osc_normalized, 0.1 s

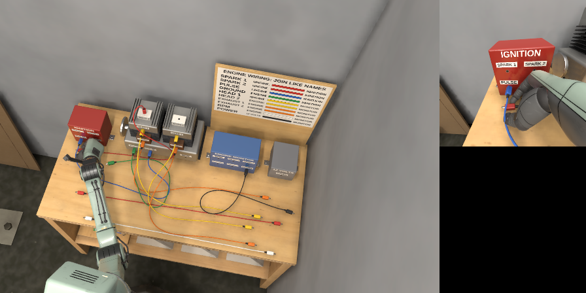R 649 472 18, 3 62 -78, 100 -9 -3, 14, tips 19 33 149, 20 79 150, 8 52 89, -14 48 80. Base. Camera 36 -247 1746, 43 8 -90, 30 -95 6

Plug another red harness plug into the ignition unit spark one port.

[0.000, 0.000, 0.000, 0.000, 0.000, 0.000, 0.75, 0.001, 0.000, -0.008, 0.000, 0.000, 0.000, 0.000, 0.000, 0.000, 0.000, 0.000, 0.000, 0.000, 0.000, 0.000]
